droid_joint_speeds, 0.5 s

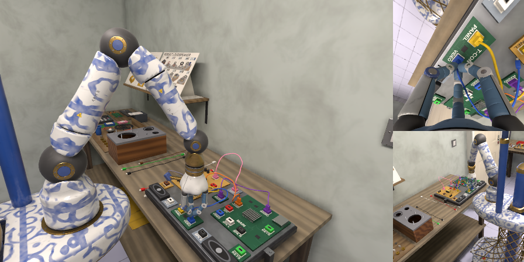R joints 8 24 -18 126 14 33 -44, 384 -144 90, -2 1 -100, 99 13 -1, 0, tips 0 -9 148, 6 3 145, -6 3 146. Torso joints 564. Base. Camera 17 -637 588, 57 75 -33, 80 -60 2

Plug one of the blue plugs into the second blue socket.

[-0.02, -0.05, -0.02, -0.01, -0.03, 0.05, 0.03, 1.00, 0.000, -0.001, -0.002, 0.000, 0.000, 0.000, -0.004, 0.001, 0.001, 0.000, 0.000, 0.000, 0.000]
